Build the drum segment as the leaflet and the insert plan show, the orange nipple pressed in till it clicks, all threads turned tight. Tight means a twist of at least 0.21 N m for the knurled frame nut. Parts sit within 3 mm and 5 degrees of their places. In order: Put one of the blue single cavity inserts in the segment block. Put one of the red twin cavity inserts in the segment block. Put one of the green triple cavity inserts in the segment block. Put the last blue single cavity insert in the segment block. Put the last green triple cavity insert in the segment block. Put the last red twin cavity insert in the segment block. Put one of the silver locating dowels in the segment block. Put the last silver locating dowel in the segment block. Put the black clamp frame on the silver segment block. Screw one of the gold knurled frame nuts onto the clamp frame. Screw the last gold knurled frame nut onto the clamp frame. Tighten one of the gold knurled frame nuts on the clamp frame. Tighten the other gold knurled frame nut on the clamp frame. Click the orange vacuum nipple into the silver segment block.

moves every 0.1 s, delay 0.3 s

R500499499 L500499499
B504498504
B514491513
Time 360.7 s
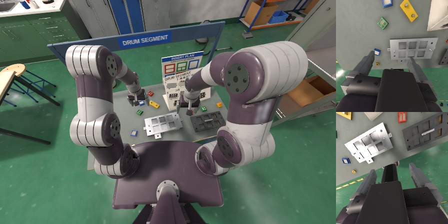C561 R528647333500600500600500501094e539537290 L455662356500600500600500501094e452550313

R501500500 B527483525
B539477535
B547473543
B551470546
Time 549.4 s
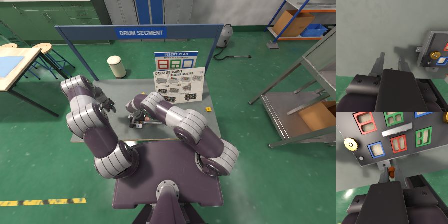C561 R445703340501600500600499499018e484600310 L390699363500600500599500486040e413587326

R500508499
hold
hold
hold
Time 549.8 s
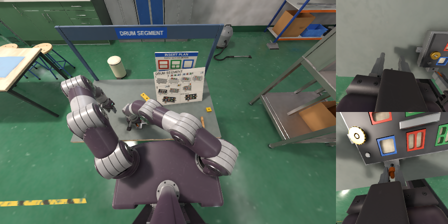C561 R441710339500600500600500502018e483606309 L390699363500600500599500486040e413587325

hold
hold
R502499499
hold
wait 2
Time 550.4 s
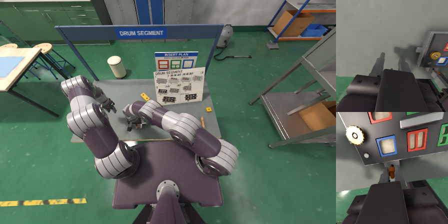C561 R441710339500600500600500502018e483606309 L390699363500600500599500486040e413587326

R501500500
R502502501
R502503501
R501503500
R501502499
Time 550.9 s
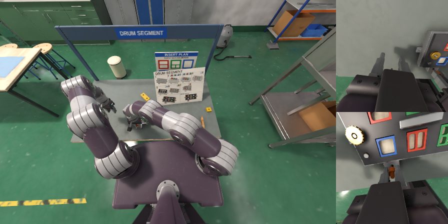C561 R441711340500600500600500502018e483607310 L390699363500600500599500486040e413587326

R501502498
R501502498
R501503499
R502504499
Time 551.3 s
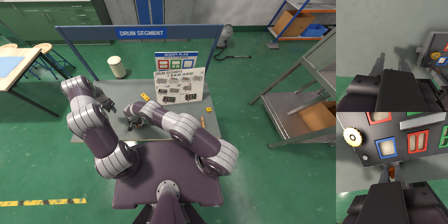C561 R441713340500600500600500502018e483608310 L390699363500600500599500486040e413587326

R502504499
R502504499
hold
hold
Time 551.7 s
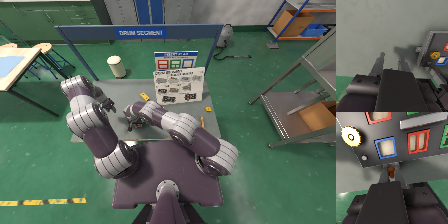C561 R441713340500600500600500502018e483609310 L390699363500600500599500486040e413587326

hold
R502504498
R502505498
R502507498
R502508499
R502509499
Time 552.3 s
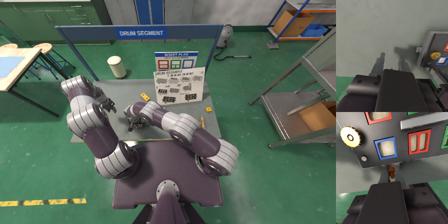C561 R441714340500600500600500502018e483610310 L390699364500600500599500486040e413587326

R502510498
R502510498
hold
R502504498
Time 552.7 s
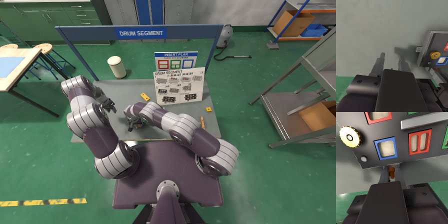C561 R441715341500600500600500502018e482612311 L390699364500600500599500486040e413588326

R502502498
R502500498
R502499498
R502498498
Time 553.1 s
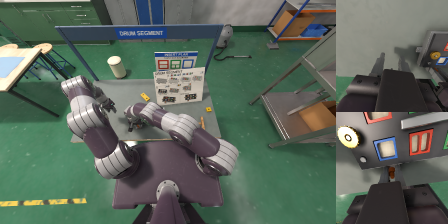C561 R441715340500600500600500502018e483611310 L390699364500600500599500486040e413587326

hold
hold
hold
hold
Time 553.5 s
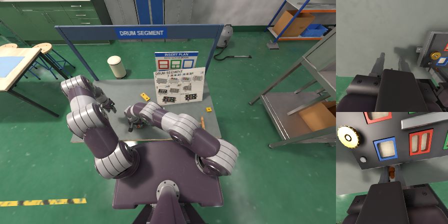C561 R442715340500600500600500502018e483611310 L390699363500600500599500486040e413587325

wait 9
R501499499500500500500
hold
hold
hold
R501499499500500500512
hold
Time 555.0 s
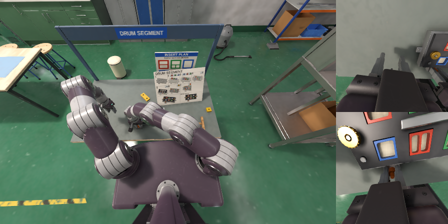C561 R441715340500600500600500502018e483611310 L390699363500600500599500486040e413587325

hold
hold
R502496499
R502488499
R503479499
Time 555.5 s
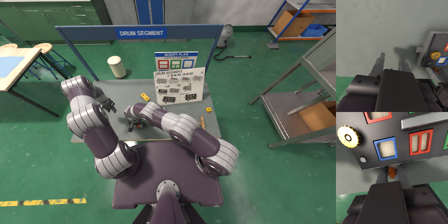C561 R441715340500600500600500502030e483611310 L390699363500600500599500486040e413587326

R508471499
R518469499500500500530
R532471498
R545474498
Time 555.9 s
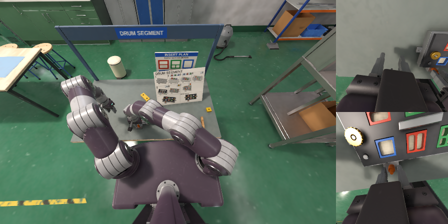C561 R443706340499600500600501502030e484603310 L390699363500600500599500486040e413587326

R553474498
R556473498
R557473498
R556474497499500498500
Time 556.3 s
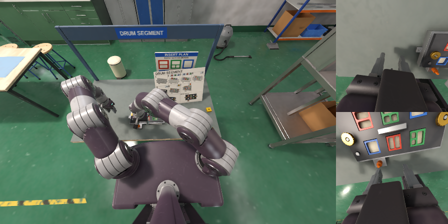C561 R459697339499600500600501502060e492585311 L390699363500600500599500486040e413587326

R555474497
R548477498
R535484498
R522491498
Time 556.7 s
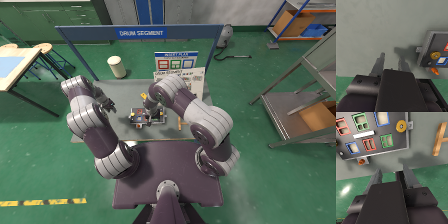C561 R484685338499600500600501502060e505570311 L390699363500600500599500486040e413587326

R510496499
R503498499
R501499499
hold
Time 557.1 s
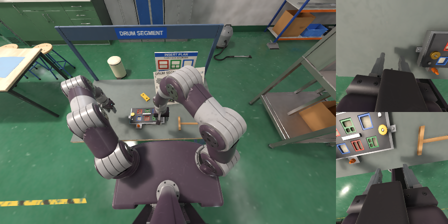C561 R491682338500600500600500502060e512565310 L390699363500600500599500486040e413587326

hold
hold
hold
hold
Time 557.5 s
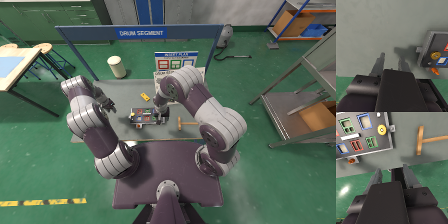C561 R491682338500600499600500502060e512565310 L390699363500600500599500486040e413587326

hold
hold
hold
hold
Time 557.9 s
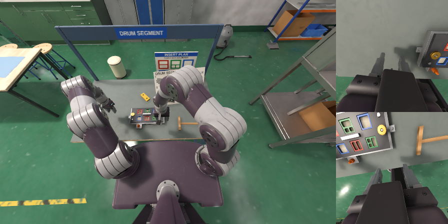C561 R491682338501600499600500502060e512565310 L390699363500600500599500486040e413587326

hold
hold
hold
hold
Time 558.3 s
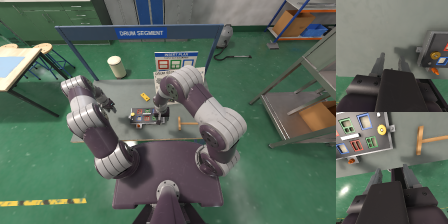C561 R491682338501600499600500502060e512565310 L390699363500600500599500486040e413587326

done
